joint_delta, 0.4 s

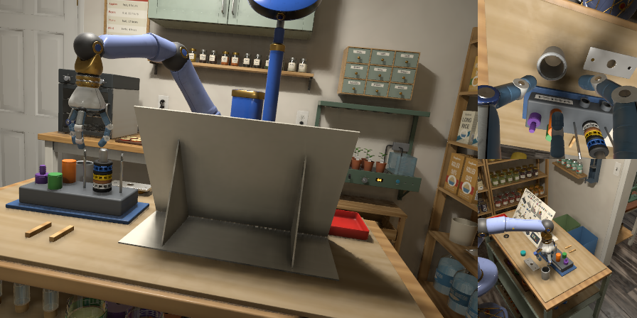R joints 45 28 43 80 -20 79 -96, 532 -133 146, 1 -1 -100, -8 100 -1, 61, tips 0 -38 147, 33 19 147, -34 20 147. Torso joints 499. Base. Camera 1144 658 313, -87 -45 -18, -47 88 11

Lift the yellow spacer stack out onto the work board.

R332550479351483599676499t500501500i500500500m500500500 B500500500
